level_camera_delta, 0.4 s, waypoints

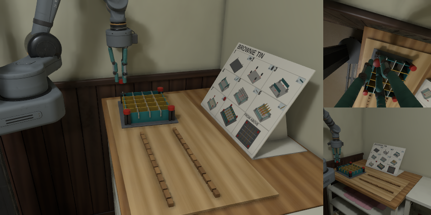R -166 346 1072, 0 100 0, 31 0 95, 25. Base. Camera 470, 0 41 91, 100 0 0

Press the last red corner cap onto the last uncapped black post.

R500502501501500500491
